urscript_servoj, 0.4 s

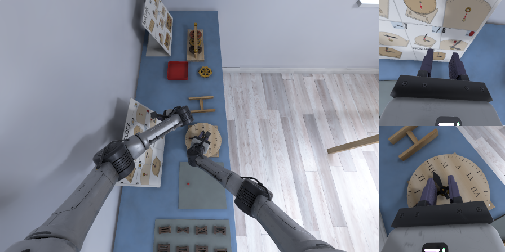R joints 21 2 -65 49 -43 -61 -70, 497 -84 83, 76 -34 -56, -40 -92 1, 27. L joints 42 6 -71 56 10 -105 -48, 531 150 212, 9 72 -69, 99 -12 0, 36. Torso joints 701. Base. Head 0 69. Camera 216 0 984, 36 0 -93, 0 -100 0
servoj([0.3668, 0.0344, -1.1260, 0.8494, -0.7452, -1.0663, -1.2234]) # right
rq_move(182) # right
servoj([0.7329, 0.0991, -1.2318, 0.9779, 0.1665, -1.8382, -0.8302]) # left
rq_move(158) # left
set_torso([0.701])
set_base([0.000, 0.000, 0.0000])
set_head([0.0009, 1.2016])

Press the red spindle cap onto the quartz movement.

servoj([0.2708, 0.1487, -1.1736, 1.1479, -0.7533, -1.1195, -1.3339]) # right
servoj([0.7321, 0.0995, -1.2320, 0.9787, 0.1665, -1.8384, -0.8299]) # left
